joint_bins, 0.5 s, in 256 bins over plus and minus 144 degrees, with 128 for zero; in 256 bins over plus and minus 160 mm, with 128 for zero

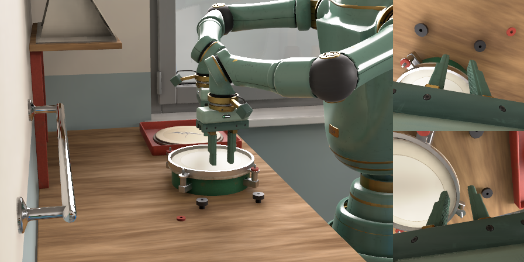R joints 96 30 -99 104 -127 96 53, 475 -106 108, 1 -1 -100, -11 -99 1, 32. L joints 89 37 -88 101 111 -104 14, 500 155 112, 0 -1 -100, 99 11 0, 32. Torso joints 255. Base. Camera 859 1525 583, -20 -94 -28, -98 21 0

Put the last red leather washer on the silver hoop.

129 133 121 146 124 124 114 74 124 124 136 105 126 127 79 74 128 128 128 128
